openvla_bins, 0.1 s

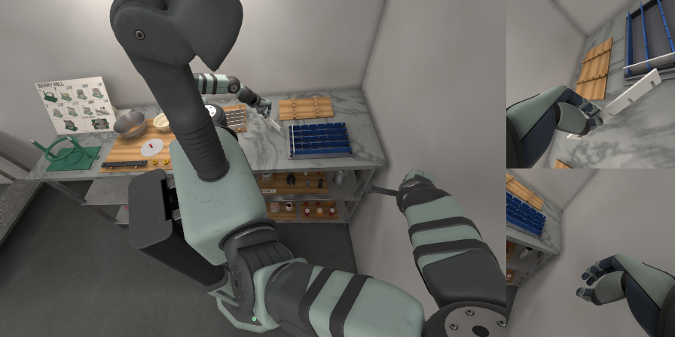R 389 60 587, 24 45 86, 61 -76 23, 14, tips 13 26 105, 20 53 106, 5 52 106, -9 34 55. L 68 -265 1139, 15 59 79, -73 61 -32, 1, tips 12 -30 104, 19 -42 106, 6 -45 105, -8 -34 53. Base. Camera 862, -13 -58 -81

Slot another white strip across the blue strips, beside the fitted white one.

128 128 128 128 128 128 45 128 128 128 128 128 128 128 128 128 128 128 128 145 136 120 130 138 141 0 128 128 128 128 128 128 128 128 128 128 128 128 128 128 128
